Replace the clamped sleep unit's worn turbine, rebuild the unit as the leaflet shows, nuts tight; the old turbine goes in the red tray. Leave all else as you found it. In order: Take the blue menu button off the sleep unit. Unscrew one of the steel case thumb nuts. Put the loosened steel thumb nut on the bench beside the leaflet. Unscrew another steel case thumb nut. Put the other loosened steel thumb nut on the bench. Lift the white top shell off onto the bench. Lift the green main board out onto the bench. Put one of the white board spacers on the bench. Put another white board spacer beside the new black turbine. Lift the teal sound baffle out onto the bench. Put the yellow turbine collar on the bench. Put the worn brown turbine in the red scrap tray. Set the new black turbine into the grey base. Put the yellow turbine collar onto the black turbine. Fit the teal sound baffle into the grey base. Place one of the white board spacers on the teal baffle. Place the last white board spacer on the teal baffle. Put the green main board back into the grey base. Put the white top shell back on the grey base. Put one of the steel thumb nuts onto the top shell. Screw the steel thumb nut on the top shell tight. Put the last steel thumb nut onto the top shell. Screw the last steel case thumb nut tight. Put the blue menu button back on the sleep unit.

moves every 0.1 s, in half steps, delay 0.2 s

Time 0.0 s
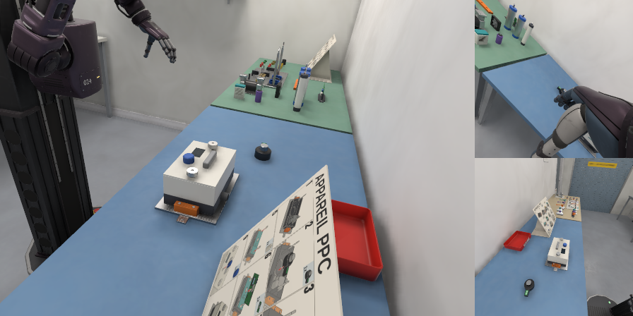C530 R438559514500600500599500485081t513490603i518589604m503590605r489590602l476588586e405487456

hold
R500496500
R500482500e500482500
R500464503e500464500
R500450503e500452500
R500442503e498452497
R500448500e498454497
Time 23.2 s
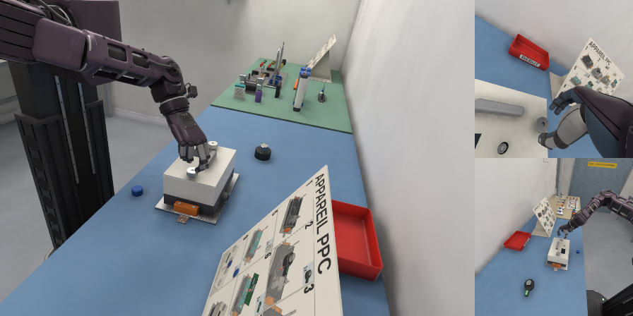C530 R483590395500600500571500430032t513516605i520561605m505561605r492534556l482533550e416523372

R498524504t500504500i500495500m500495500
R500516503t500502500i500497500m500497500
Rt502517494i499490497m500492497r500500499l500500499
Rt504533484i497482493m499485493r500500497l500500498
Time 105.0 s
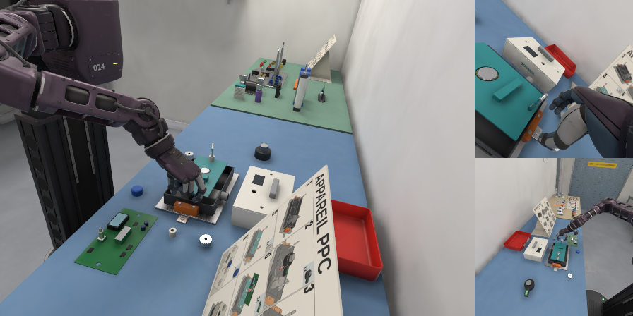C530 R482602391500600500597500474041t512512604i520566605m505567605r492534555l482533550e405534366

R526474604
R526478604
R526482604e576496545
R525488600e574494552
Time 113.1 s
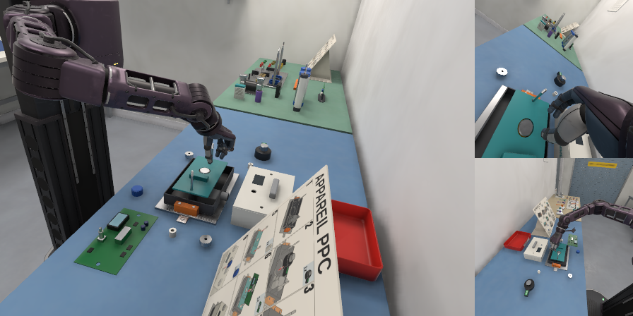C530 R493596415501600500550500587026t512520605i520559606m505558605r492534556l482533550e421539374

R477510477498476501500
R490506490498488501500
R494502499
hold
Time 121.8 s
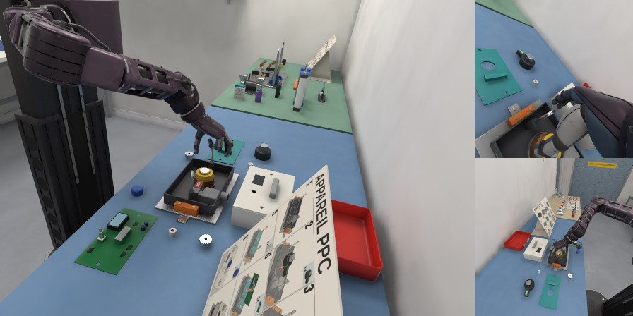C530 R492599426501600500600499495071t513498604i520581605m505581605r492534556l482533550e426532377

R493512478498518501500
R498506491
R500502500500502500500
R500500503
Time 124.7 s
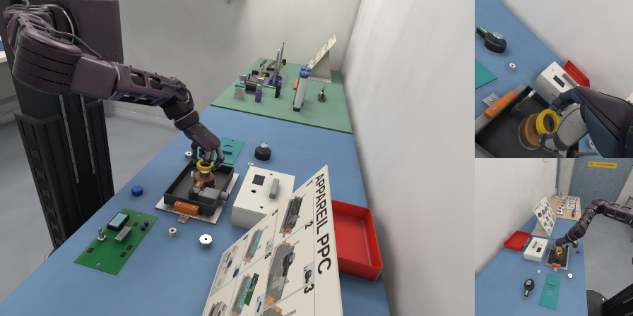C530 R490598418500600500597500474039t513511604i520562605m505563605r492534552l482534546e424531375

R490464445r500500498l500500498
R485484416
R482496400
R482506390r500501499l500501499e427502468
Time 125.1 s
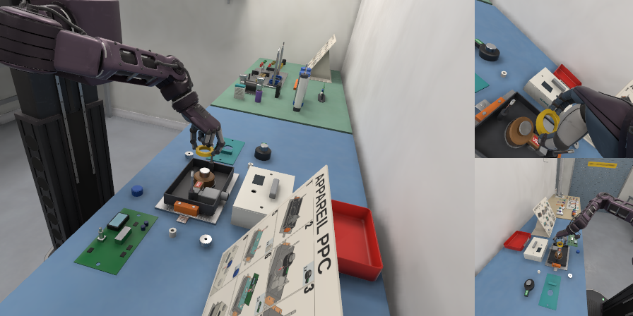C530 R488588410500600500597500474039t513511604i520562605m505563605r492533550l482534544e415526371

R482512390t501518497i499491498r500501499
R481514388t501520497i499490498m500490497
R480518391t501522496i499489498m500489497r500501499l500501499
R480522391
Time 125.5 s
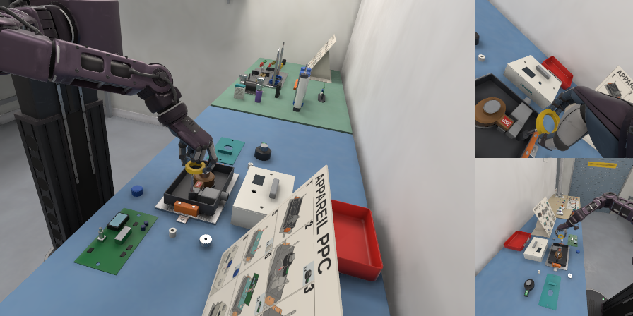C530 R485590388500600500597501474039t513511604i520562605m505563605r492534548l482535543e402527366

R480526391e465512492
R481530395r499501499e475512494
R485534403e488514497
R486544424e499520498
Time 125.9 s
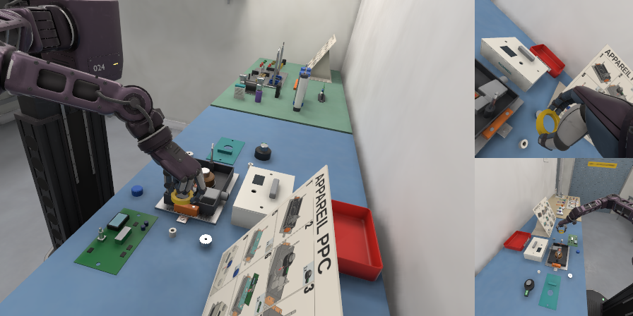C530 R481594366499600501597501474039t512511604i520562605m505563605r492535547l482535543e394530364

R492550451
R496564478
R498576494
R500574503t502515498i499492499m500492498r500501500
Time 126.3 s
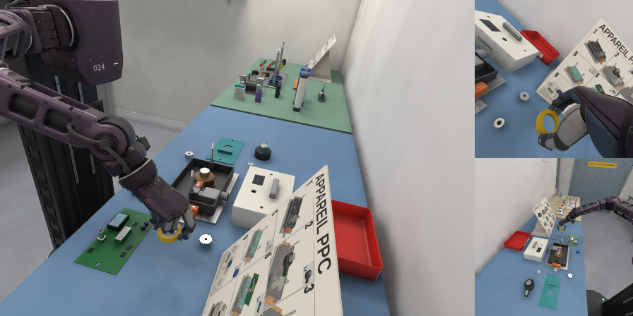C530 R479603352500600501597501474039t512511604i520562605m505562605r491536547l482535542e395534364

R500560503
R498540504
R498526504t501516498i499492498
hold
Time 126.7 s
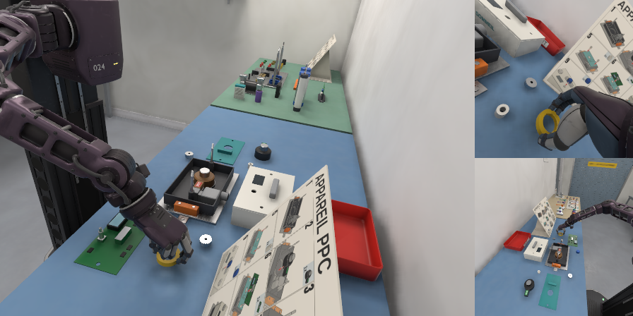C530 R479617351499600500597501474039t513511604i520562606m505563605r491536547l482535542e399541365

R500502503
hold
hold
Rt500508499i500496499m500496499
Rt500499500i500499500m500499500
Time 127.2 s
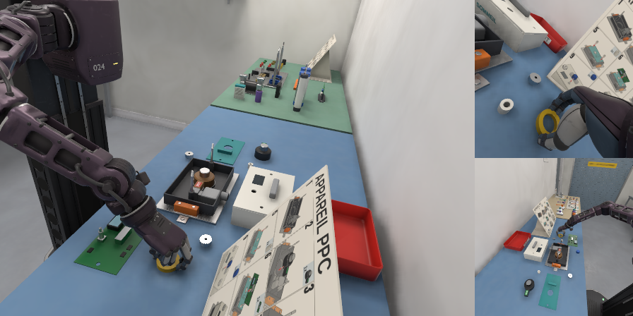C530 R478620352500600500597500474039t513510604i520562605m505562605r491536547l482535542e399541365

Rt500498500i500502500m500502500
Rt500496500i500504500m500505500
Rt500494500i500511500m500511500r500500501l500500501
Ri500512500m500512500r500498505l501497503
Rt500499500i500511500m500511500r500499503l500499503
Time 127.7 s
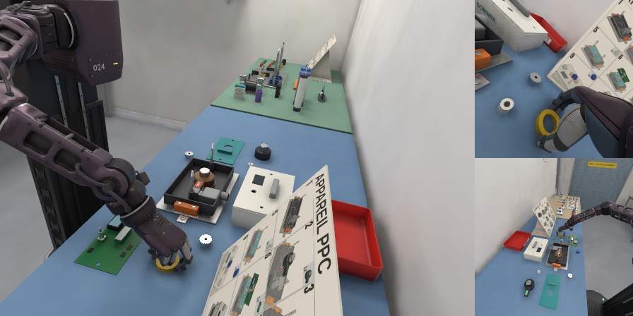C530 R478620352500600500597500474048t513506604i520566605m505566605r491536547l481535543e399541365

Rt500502500m500508500r500498505l501498505
Ri500499500r500500503
Rm501503500l500500503
R501492502i500497500m501501500r500500502l500500501
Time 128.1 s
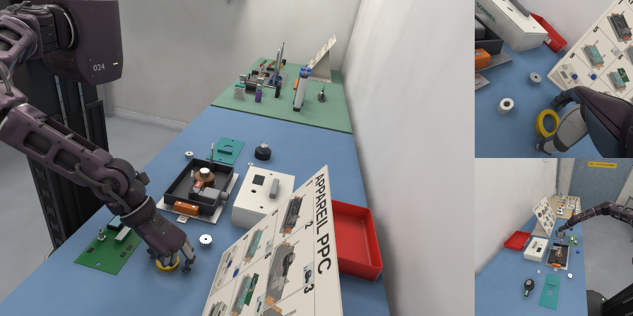C530 R478620351500600500597500474059t513505604i520576605m505576605r491534552l482533548e399541365

R500480503m501500500l500500502
R500468510i500499500m500497500e495478497
R503462523m500496500r500500501
R507458545
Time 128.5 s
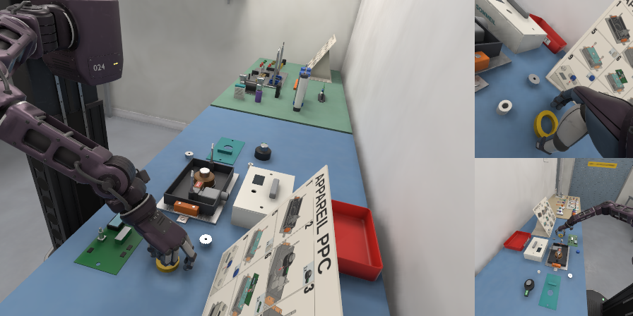C530 R479617352500600500597500474057t513505604i520573605m506577605r491534554l482533550e398539365

R511456570r500499501
R512458590m500499500
R514462599
R515466603
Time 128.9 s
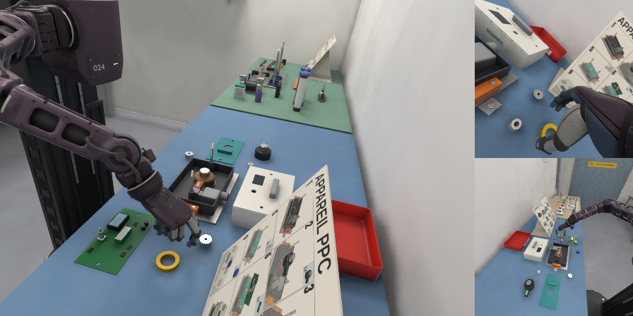C530 R481608364500600500597500474055t513505604i520573605m506574605r491534555l482533550e397536364

R516468604
R516472604e535492508
R515476607e547490514
R515478607e552492518
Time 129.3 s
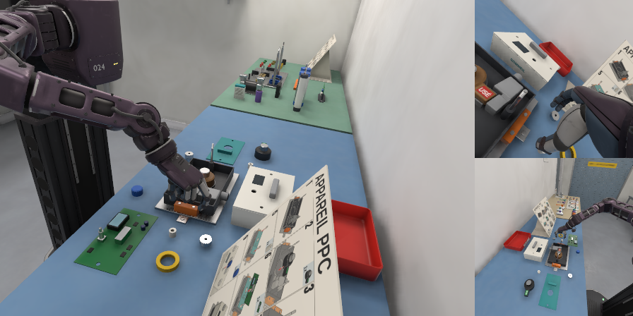C530 R484602384500600500597500474055t513505604i520573605m506573605r491533556l482533550e402535366

R515482607e558496523
R515488603e562502527
R515494600e561502529
R513500584e556506530
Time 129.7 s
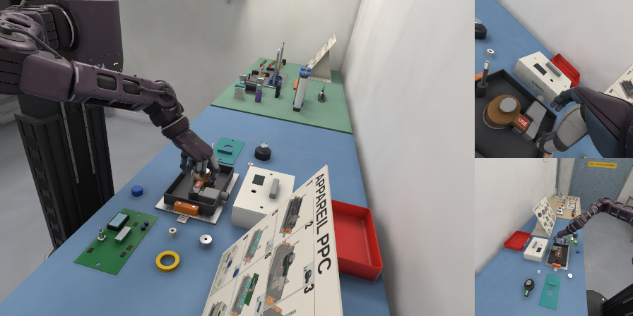C530 R487599405500600500597500474055t513505604i520573605m506573605r491533556l482533550e414534370

R510510561
R504514535
R501510517
R499504508
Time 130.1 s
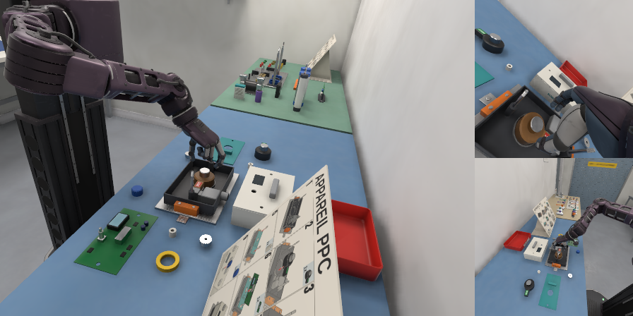C530 R489600417499600500597501474055t513505604i520573605m506573605r491533556l482533550e423535375

hold
hold
hold
R500510503t500505500i500495500m500495500
R500520503
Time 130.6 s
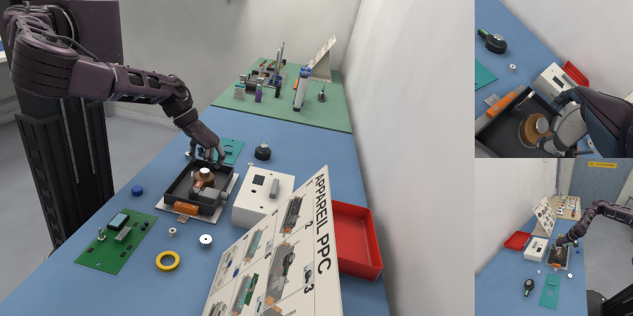C530 R489601418500600500597500474055t513505604i520573605m506573605r491533556l482533550e424536375

R498526504t500505500i500495500m500495500
R498526504t500505500i500495500m500495500
R498526504i500495500m500495500
R501524504t499504500i500495500m500495500
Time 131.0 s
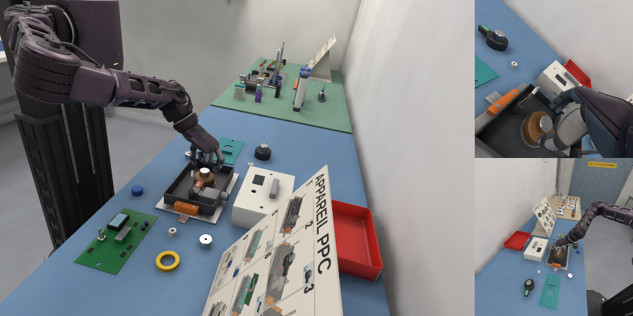C530 R489605418500600500597501474044t513511604i520567605m506567605r491533556l482533550e424539376

R500514503t499504500i500495500m500496500
R500506503t500504500i500495500m500496500
Rt500504500i500495500m500496500
Rt500504500i500495500m500496500
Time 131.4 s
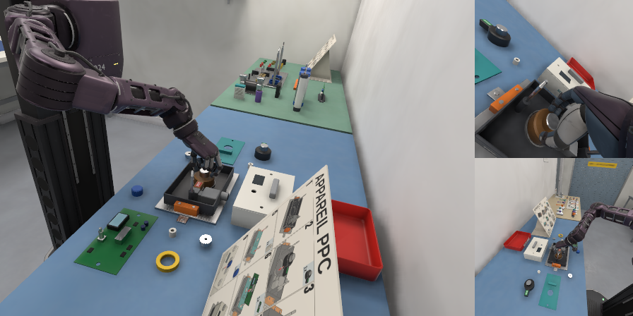C530 R489609419499600500597501474033t512515604i520561605m506562605r491533556l482533550e424542376

Rt500504500i500495500m500496500
Rt500504500i500495500m500496500
Rt500504500i500495500m500496500
Rt500500499i500495500m499500500
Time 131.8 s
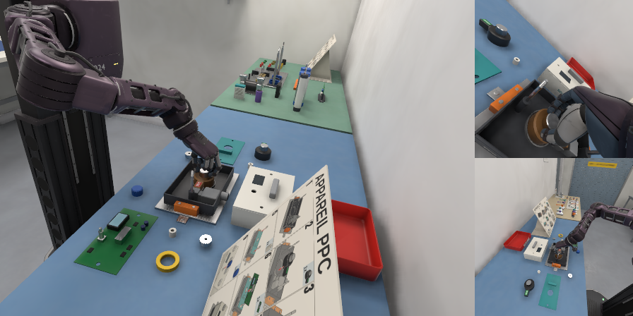C530 R489609419500600500597500474024t513520605i520555605m506558605r491533556l482533550e424542376

Rt501511498i499495499m499496499r500500499l500500499
Rt502522493i498491496m499491496r500500498l501500498
Rt503526491i498489495m500488495r500500497
R498496501t502520493i498491496m500491496l501500498
R500488503t502521493i498489496m500489496r500500498l501500498
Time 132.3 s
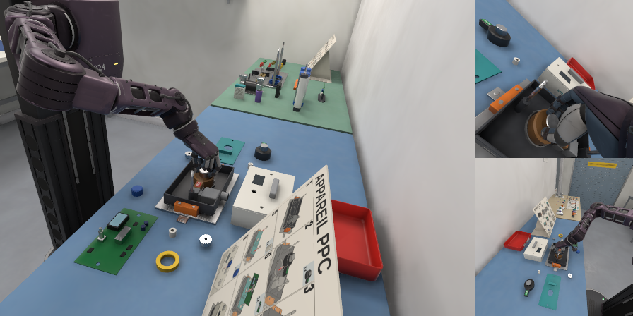C530 R489609419500600500597500474020t513522604i520553605m505556605r492533554l482533549e424542376

R500474503r500500498
R500456503499500498500r500500498l500500498e496470495
R500442500t501522493i498488497m500488496r500500498l500500498e496458495
R509440488500506500500t502524492i498487496m500487495r500500498
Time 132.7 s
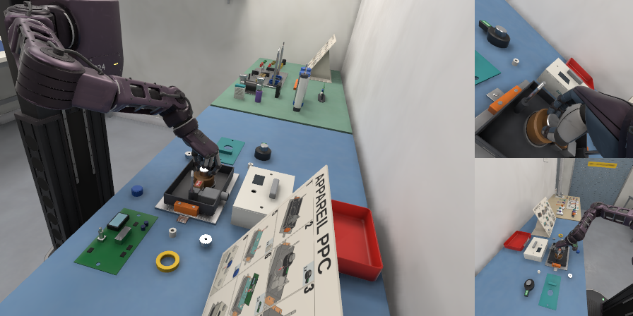C530 R489606418500600500597500474020t513522604i520553605m505556605r492533552l483533547e424539376

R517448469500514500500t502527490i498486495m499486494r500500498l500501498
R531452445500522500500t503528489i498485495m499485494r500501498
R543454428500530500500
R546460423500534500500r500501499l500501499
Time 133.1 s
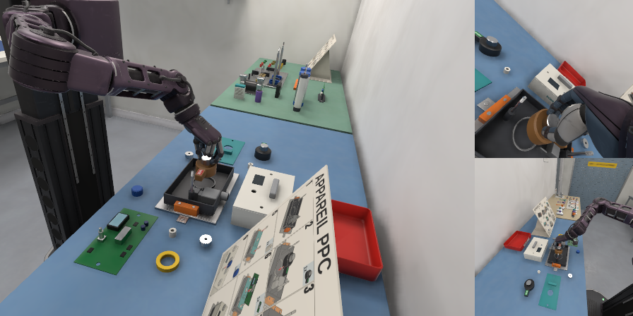C530 R492595414500600500595500468019t513522604i520553605m505556605r492533549l482533545e423532375

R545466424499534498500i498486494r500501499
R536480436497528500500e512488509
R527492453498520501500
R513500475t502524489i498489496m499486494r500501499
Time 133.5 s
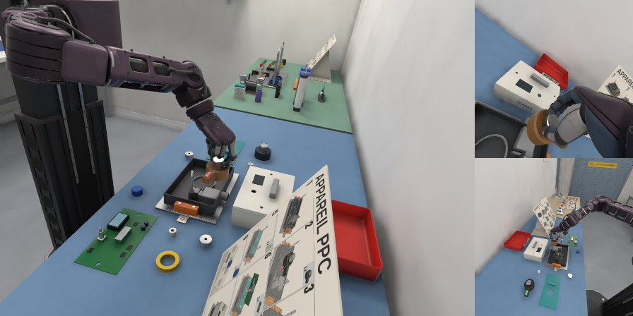C530 R501588399500600500586500448019t513522604i520552605m505556605r492534548l482535543e424529376

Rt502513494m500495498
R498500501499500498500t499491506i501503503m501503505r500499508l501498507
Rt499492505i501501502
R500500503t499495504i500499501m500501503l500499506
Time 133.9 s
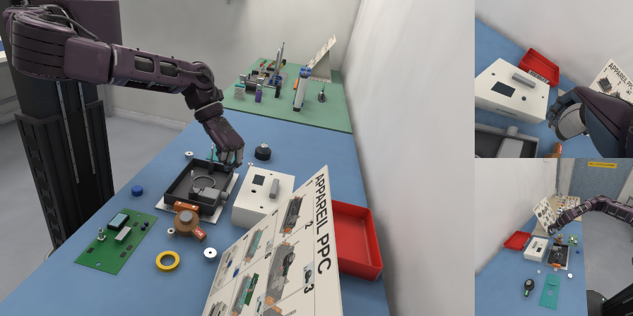C530 R503588394499600500582501443000t513540599i519545603m505543601r492535547l482535543e425529376

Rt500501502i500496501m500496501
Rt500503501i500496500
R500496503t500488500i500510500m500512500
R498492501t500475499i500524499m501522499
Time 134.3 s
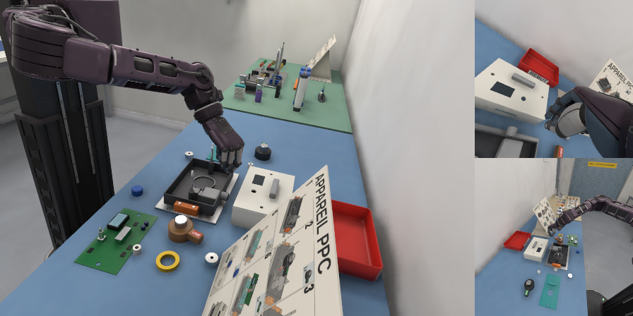C530 R503588393500600500582500443000t512534605i520545606m506544606r492534555l482533550e425529376

R498490501t500474499i501525500m500526499
R498492504i500520499
R498494504t500492500m499509500
hold
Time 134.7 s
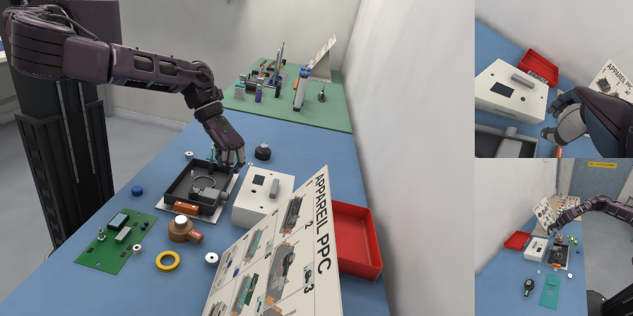C530 R503587393500600500582500443041t512512604i521565606m506566605r492534556l482533550e424529376

hold
R500498503
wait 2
R490496520500494500500
R480496539500486500500
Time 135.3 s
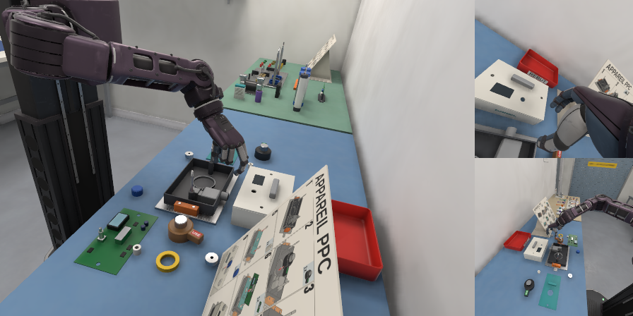C530 R503587393500600500582500443051t512507605i520571605m505571605r492534556l482533550e424529376

R465506563500476500500
R455520579500470500500
R451532587500466500500e492514493
R453536583500466500500e499514498
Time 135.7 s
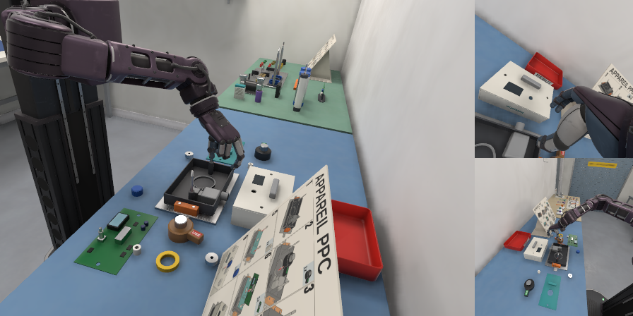C530 R499587402500600500588500453051t512507605i520571605m505571605r492534556l482533550e423529375

R463536567500474500500
R473530547500482500500
R485520527
R494510512501496502500
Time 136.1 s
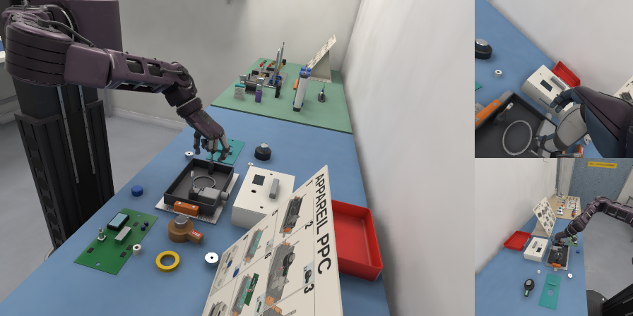C530 R491594416501600499596499471051t512507605i520571605m505571605r492534556l482533550e423533375

hold
hold
hold
R496490485500504500500
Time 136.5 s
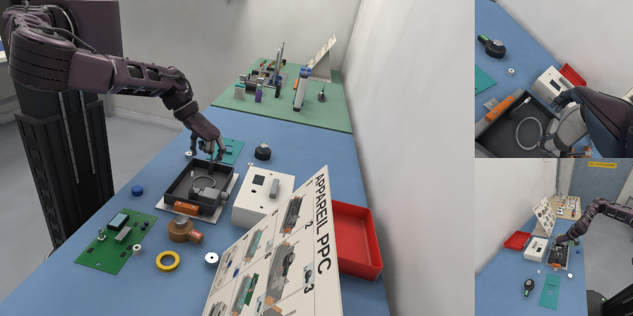C530 R489596419500600500597500474051t512507605i520571605m505571605r492534556l482533550e423533375

R493484468500508500500
R487486441500518500500
R483494420500526500500e456496476
R482504405500530500500e449498474
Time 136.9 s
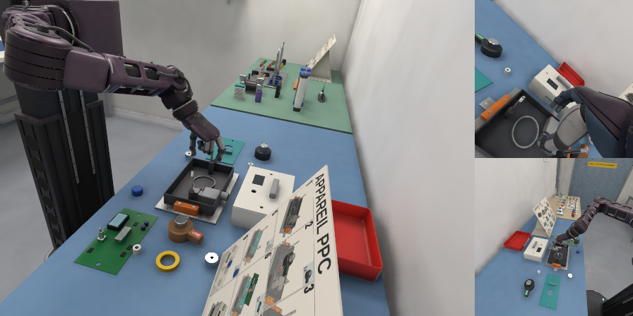C530 R489594414500600500596500471051t512507605i520571605m505571605r492534556l482533550e419532373

R481510398499532498500e447504475
R480516396499532498500e450510478
R479518399500532500500e456508483
R480524404498532501500
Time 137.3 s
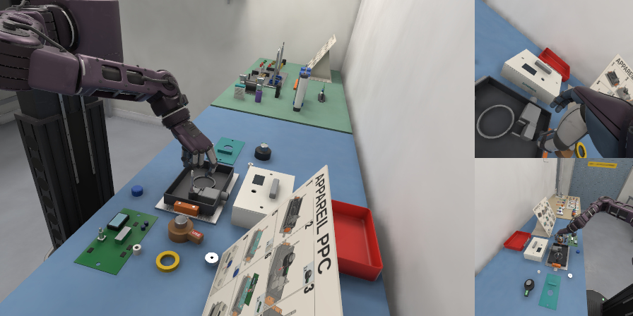C530 R485595395501600500587500451051t512507605i520571605m505571605r492534556l482533550e409533368

R482526412498528501500
R487528434498520501500
R492526458500512500500
R497518480
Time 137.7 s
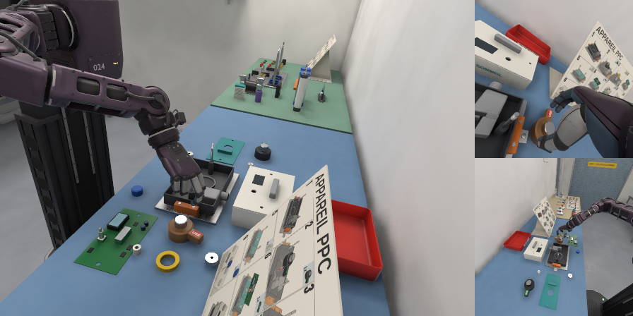C530 R481600376500600500576500435051t512507605i520571605m505571605r492534556l482533550e403536366

R498508494499502498500
hold
hold
hold
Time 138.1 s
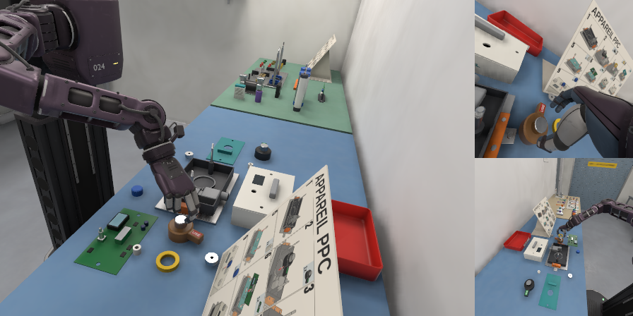C530 R480604371500600500573500432051t512507605i520571605m505571605r492534556l482533550e402537366

R500510503t500505500i500495500m500495500
R501520504500498500500
R502526503t500505500i500495500m500495500
R501526504498498501500t500504500i500495500m500495500
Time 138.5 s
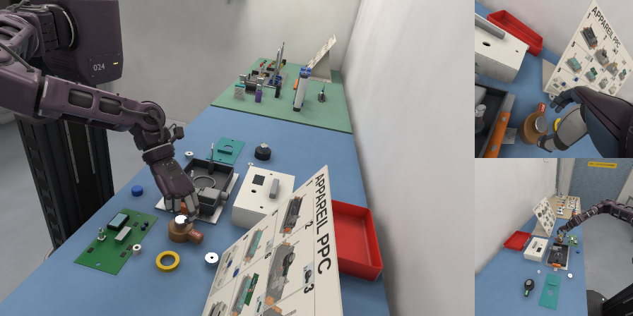C530 R480606371500600500573500432045t513510605i520568605m505568605r492534556l482533550e403538366

R501526504498498501500t500504500i500495500m500495500
R500524503500496500500t500504500i500495500m500495500
R500514503t500504500i500495500m500495500
Rt500504500i500495500m500495500
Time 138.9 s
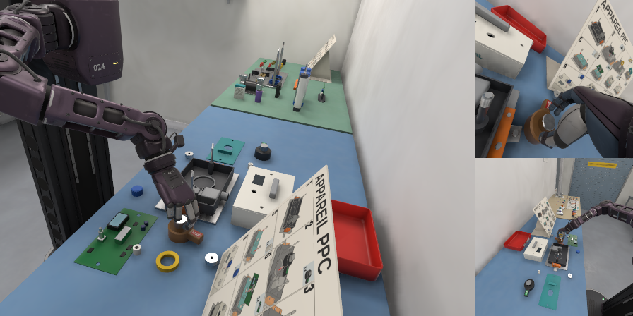C530 R481611372500600500575500434035t513515605i520562605m505562605r492534556l482533550e404541366

Rt500505500i500495500m500495500
Rt500505500i500495500m500495500
Rt500505500i500495500m500495500
Rt500501500i500495500m500500499
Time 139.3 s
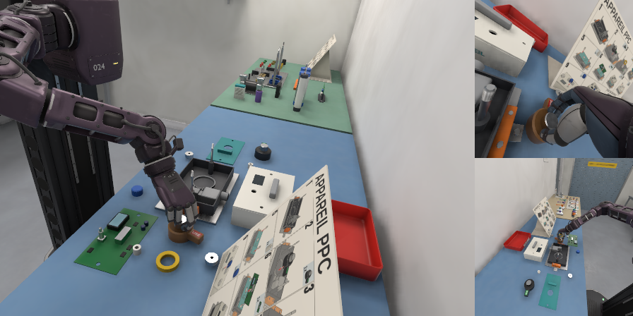C530 R481612372500600500575500434024t513520605i520557605m505557605r492534556l482533550e404541366

Rt500507498i499497499m500497499
Rt501519494i498493497m500492496r500500498l500500498
Rt503529489i498488496m499487495l501500498
R501496502t503530488i498486495m499486494r500500497
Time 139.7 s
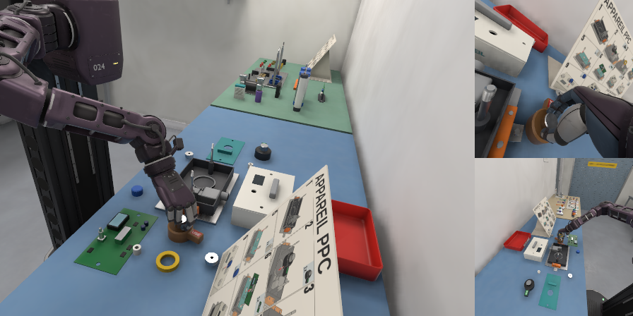C530 R481612372500600500575500434022t512521604i520555605m505555605r492534555l482533550e404541366

R504482502500502500500i498485495l501500498e506488501
R512464506500504500500t503528489m500486494r500500498e508478501
R531446514500510500500r500500498l500500498e526474507
R549436520498518501500r500500498l500500498e549476517
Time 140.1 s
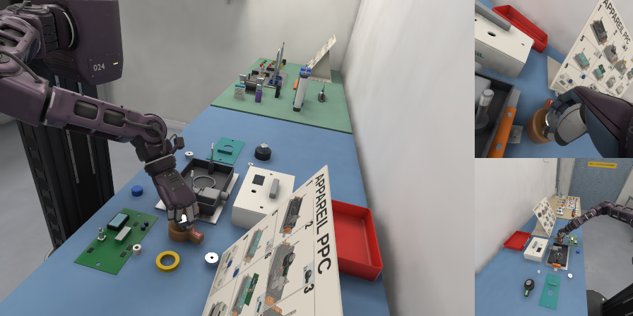C530 R482609372500600500574500433020t513523604i520555605m504555605r492534552l483533547e405539366

R564432523498524501500e565472525
R568436525500526500500r500500498l500500498e572476533
R560450524500522500500e562478533
R545466518499518498500e552480531
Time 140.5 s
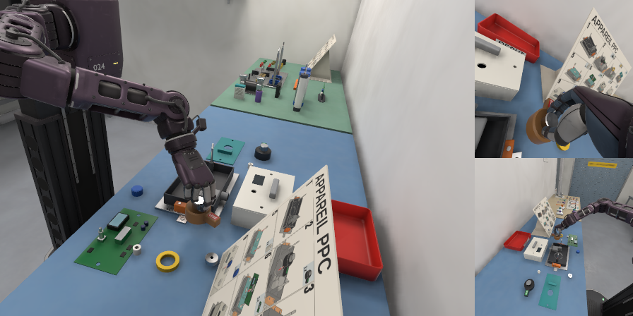C530 R493597376499600500564501423020t513523604i520555605m505555605r492534550l482533545e416534371

R524482511r500501498l500501499e530482519
R509492505e511494507
Re504500502
hold
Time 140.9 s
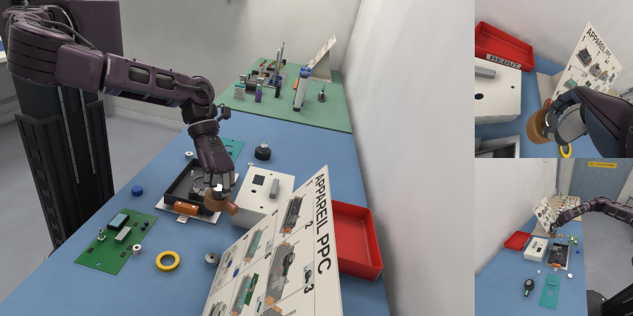C530 R500592378500600500557500418020t513523604i520555605m505555605r492534548l482534544e423531375

Rr499501499l500501499
hold
B502498503
B509491513
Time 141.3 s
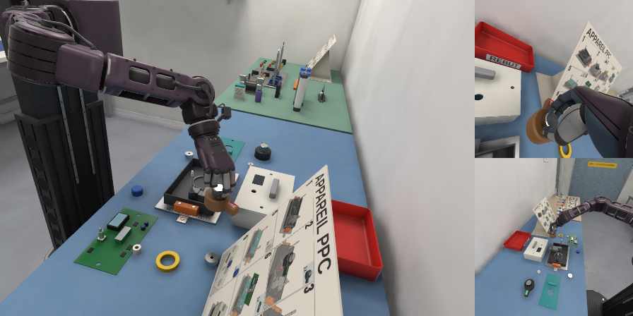C530 R500593378500600500557500418020t513523604i520555605m505555605r491535547l482535543e423531375

B520481526
B530472539
B538465549
B543462555
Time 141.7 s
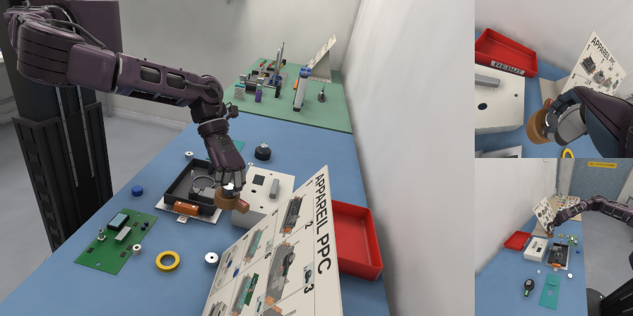C530 R510592378500600499563499423020t513523604i520555605m505555605r491535547l482535543e435531369

B545460557
B544461557
B540464553
B534469545
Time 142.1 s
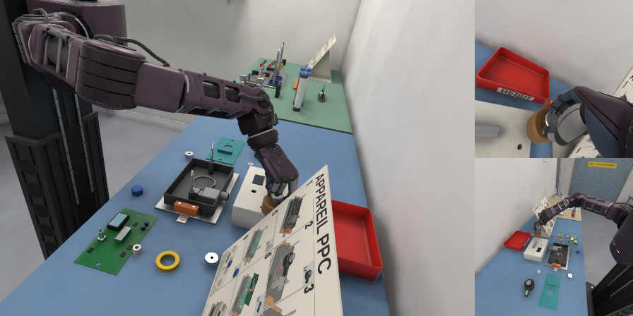C530 R538593377500600500575500434020t513523604i520555605m505555605r491535547l482535543e465531356

B525476534
B516485521
B506494509
hold
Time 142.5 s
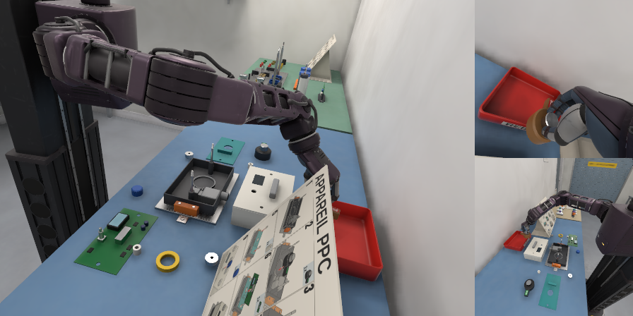C530 R556593380500600500582500443020t513523604i520555605m505555605r491535547l482535543e484531351

hold
hold
hold
hold
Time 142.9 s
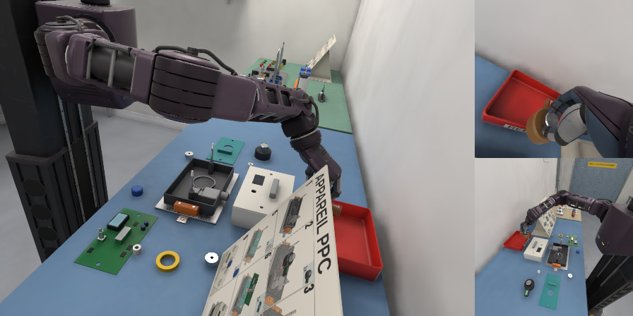C530 R555592381500600500582500443020t513523604i520555605m505555605r491535547l482535543e484531351

hold
hold
R514496499
R536496494
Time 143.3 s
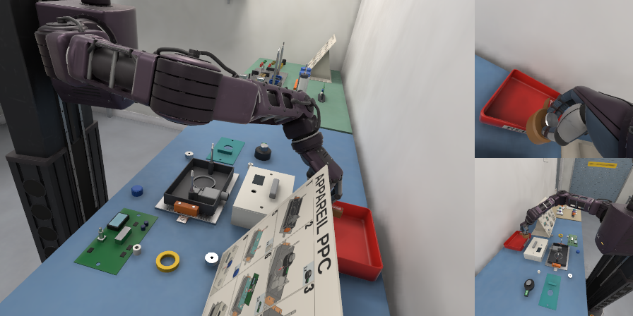C530 R555593380500600500582500443020t513523604i520555605m505555605r491535547l482535543e485531351

R557504491
R565512492
R558518493
R542518495
